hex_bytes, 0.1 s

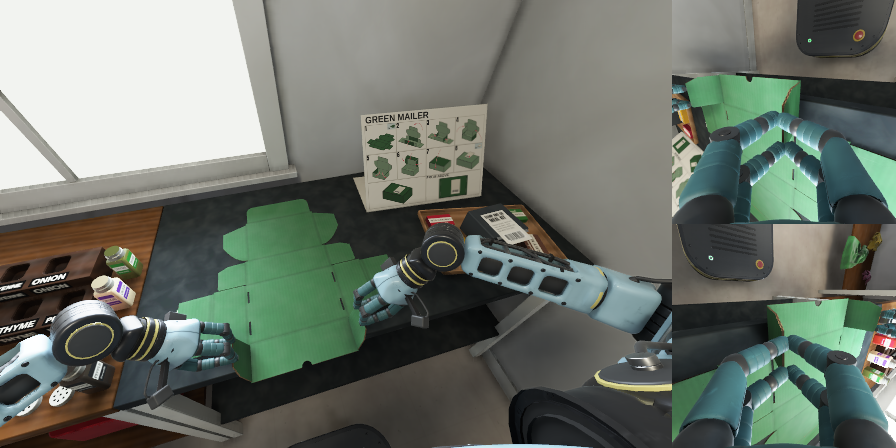R 61 529 238, -54 83 -15, -79 -56 -23, 0, tips 18 -1 129, 19 9 131, -19 9 131, -19 -2 129. L -210 531 164, 55 82 14, -79 57 -22, 0, tips 18 0 129, 19 -11 132, -19 -5 130, -19 7 131. Base. Head -15 47. Camera 612, 0 73 68, 100 0 0

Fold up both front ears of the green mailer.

800800800800800800FFF80D8107FB8007E87F98007F17F98008197FB800800800800800800FFF80080080080080080080080D8008007F1801800800800800800
